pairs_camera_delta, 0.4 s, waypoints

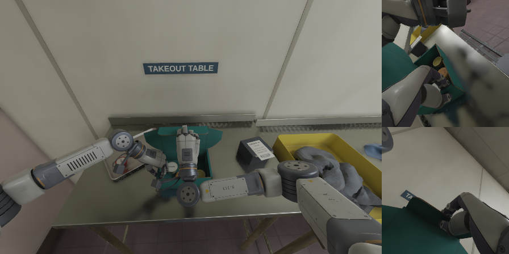R -30 17 560, -5 -50 87, -1 -87 -50, 0, tips 15 37 124, 24 50 125, 6 50 125, -10 43 56, -22 41 51. L -136 201 615, 0 77 64, -100 3 -3, 5, tips 14 -36 125, 24 -56 126, 6 -56 126, -10 -42 56, -22 -42 51. Camera 614, 0 -77 -64

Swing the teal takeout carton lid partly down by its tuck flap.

R: position x=+0 y=-2 z=-1 rotation rx=-0.2 ry=-0.1 rz=+0.1 grip=+1 thumb thumb_x=-1 thumb_y=+0 thumb_z=+0 index index_x=+0 index_y=-1 index_z=+0 middle middle_x=+0 middle_y=-1 middle_z=+0 ring ring_x=+0 ring_y=+0 ring_z=+0 little little_x=+0 little_y=+0 little_z=+0 | L: position x=+0 y=-1 z=-1 rotation rx=+0.2 ry=+0.7 rz=+0.5 grip=-5 thumb thumb_x=+0 thumb_y=+1 thumb_z=+0 index index_x=+0 index_y=+1 index_z=+0 middle middle_x=+0 middle_y=+1 middle_z=+0 ring ring_x=+1 ring_y=+1 ring_z=+0 little little_x=+0 little_y=+0 little_z=+0
